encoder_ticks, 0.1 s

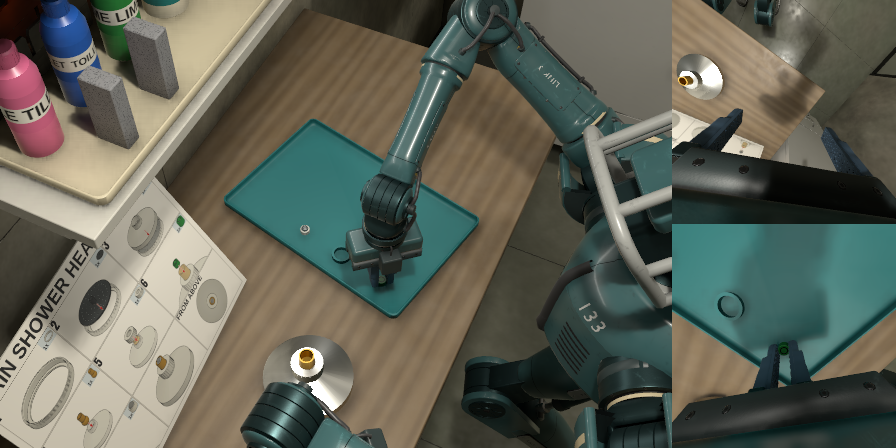R joints 129 27 -130 114 -63 61 137, 397 -116 22, 1 0 -100, -94 -35 -1, 15. L joints 144 43 -126 74 -56 104 -157, 471 332 261, 0 0 -100, 0 100 0, 110. Torso joints 244. Base. Camera 382 638 1221, 7 -58 -81, -99 -10 -1
3515,2358,572,3348,1326,2742,3611,15,3684,2539,610,2893,1410,3237,263,110,244,0,0,2048

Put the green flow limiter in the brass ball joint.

3524,2361,579,3345,1338,2754,3606,0,3684,2540,610,2893,1410,3237,263,110,244,0,0,2048
